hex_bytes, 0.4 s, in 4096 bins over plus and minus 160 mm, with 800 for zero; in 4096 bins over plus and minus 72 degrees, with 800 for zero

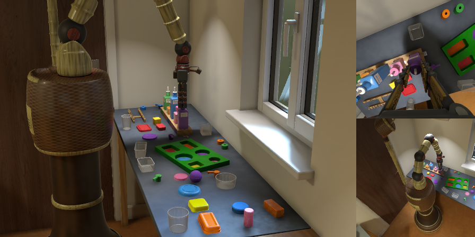R 21 688 2315, -1 100 0, -7 0 -100, 31. Camera 1633, 0 32 95, 100 0 0

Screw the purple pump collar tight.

8008008008017FCCB7CF2
